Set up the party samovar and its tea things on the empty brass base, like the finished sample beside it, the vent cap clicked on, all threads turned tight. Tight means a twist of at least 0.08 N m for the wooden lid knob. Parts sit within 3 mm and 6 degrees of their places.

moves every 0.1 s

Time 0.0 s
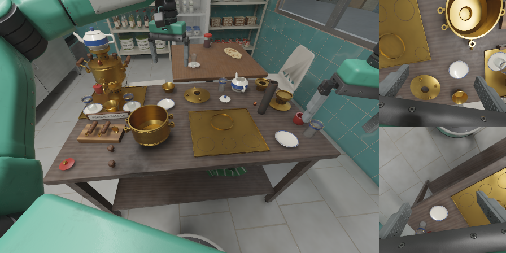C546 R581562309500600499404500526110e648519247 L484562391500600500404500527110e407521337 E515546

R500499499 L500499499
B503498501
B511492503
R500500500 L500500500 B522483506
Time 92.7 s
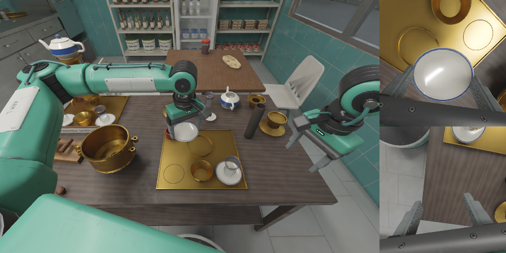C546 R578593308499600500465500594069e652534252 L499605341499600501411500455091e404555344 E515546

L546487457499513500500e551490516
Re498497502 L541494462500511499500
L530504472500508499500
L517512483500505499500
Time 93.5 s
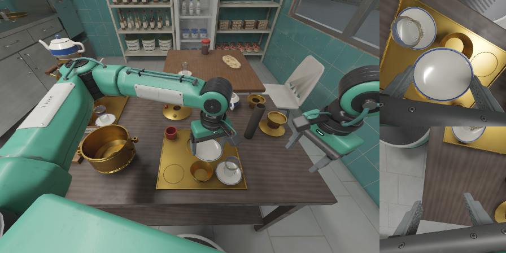C546 R578594308499600500465500594069e652533252 L516608326499600500404500471091e426555350 E515546

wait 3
R498499500
R497499500 L498499500
hold
hold
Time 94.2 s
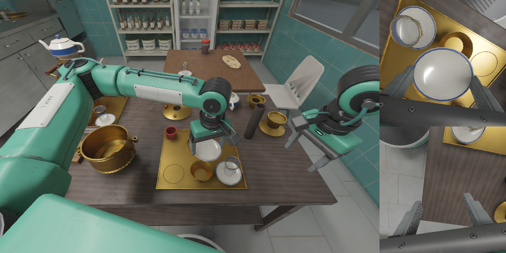C546 R577594308499600500465500594069e651533252 L515608326499600500404500470091e426555350 E515546

hold
B500500501
B501496510
B502490527
B503483544
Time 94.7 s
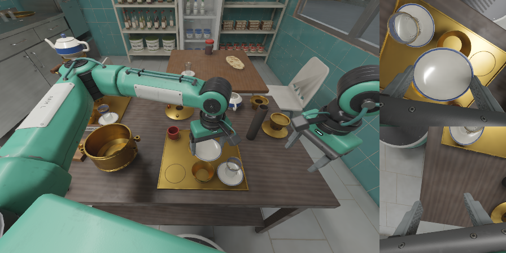C546 R577594308499600500465500594069e652533252 L516608326499600500404500471091e426555350 E515546

B503479555
B504477560
B504478558
B504482549
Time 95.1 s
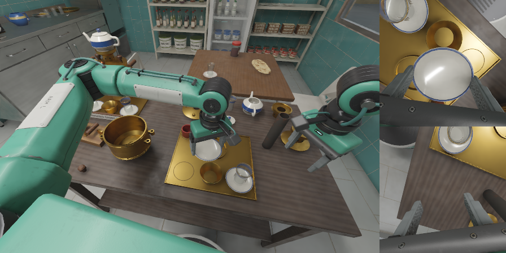C546 R577594308499600500465500594069e651533252 L515608326499600500404500470091e425555350 E515546

B502488534
B501494516
B500496511
B499492524
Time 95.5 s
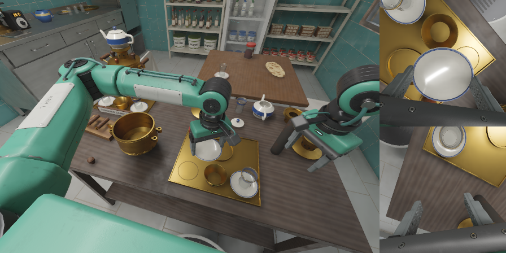C546 R577594308499600500465500594069e651533252 L515608326499600500404500471091e426555350 E515546

B498485542
B498479553
B498477559
B498478559
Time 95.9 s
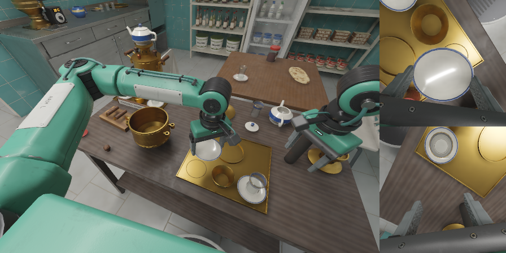C546 R577594308499600500465500594069e651533252 L515608326499600500404500470091e425555350 E515546

B498481551
B498486538
B499493520
hold
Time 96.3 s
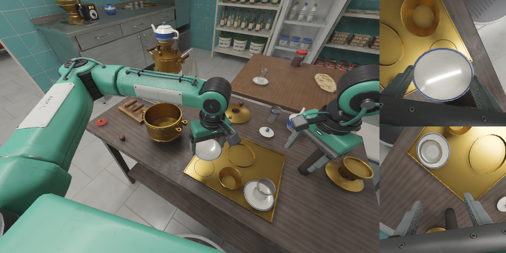C546 R577594308499600500465500594069e651533252 L515608326499600500404500470091e425555350 E515546

hold
hold
hold
R500498499 L499500499
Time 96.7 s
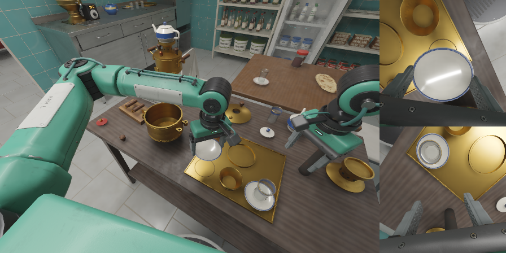C546 R577594308499600500465500594069e651533252 L516608326499600500404500470091e426555350 E515546

R500494499 L499504499
R503489499500501500505 L500511499
R514486501500505500500 L500521499
R527487502500509500512 L500530499
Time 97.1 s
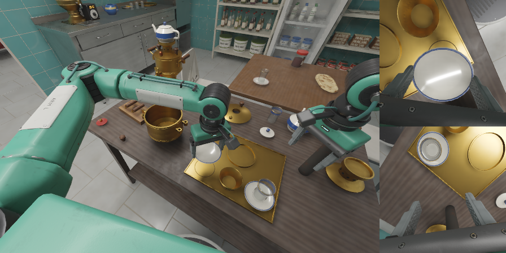C546 R580590308499600500468500595074e652532249 L516613326499600500404500471091e426558350 E515546

R544491503500513500500 L500534499
R555496505500516500508e512511466 L501533499
R560499505500517499500 L500525499500499499500
R561499505500518499507 L500515499
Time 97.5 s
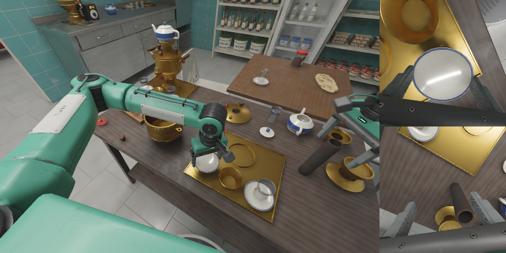C546 R602588310499600500490500599090e657537235 L516627326500600500405500470091e426567349 E515546

R560499505500518499500 L499506499500500500500
R560501505500518499512
R559509505500517499500e503509485
R554519505500516499500e502507489
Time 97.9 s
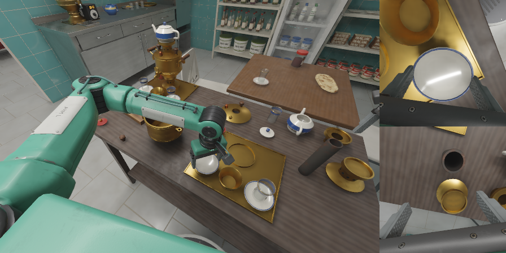C546 R629590313499600500516500599109e659543225 L516629326500600500405500470091e426568349 E515546

R544530505500514499500
R533539503500510499500
R520541502501506499500
R509537501
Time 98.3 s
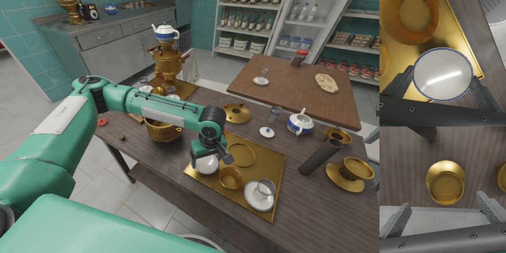C546 R645606314500600500532500595109e660548222 L516629326500600500405500470091e426568349 E515546

R502526500500501500500
R500516500
R499507500
hold
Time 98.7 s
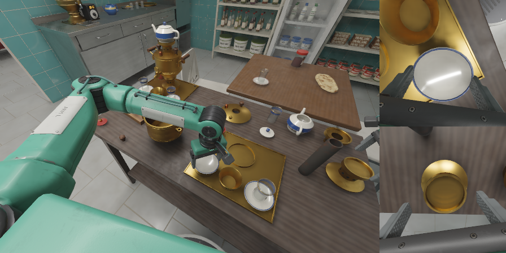C546 R646614314499600500533501594109e660550223 L516629326500600500405500470091e426568349 E515546

hold
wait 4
R498498500
hold
hold
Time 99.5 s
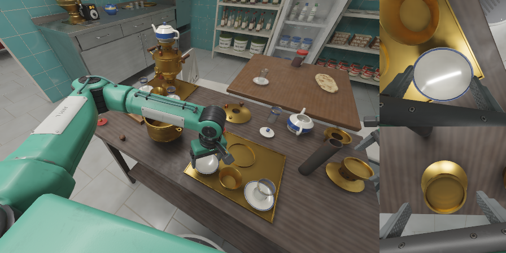C546 R645614314500600500533500594109e660550223 L516629326500600500405500470091e426568349 E515546

hold
R501505499 L498504499
R502512499501500499500 L498509499501500500500
R502520499 L498513499
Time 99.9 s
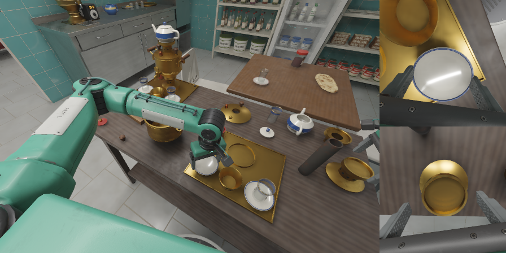C546 R646618314500600501533499594109e660551223 L516632326500600501405500470091e426569349 E515546

R501525500e500502506 L498515499501500499500e499507499
R500522500 L497513499e498505499
R499514500 L498509499
R499506499
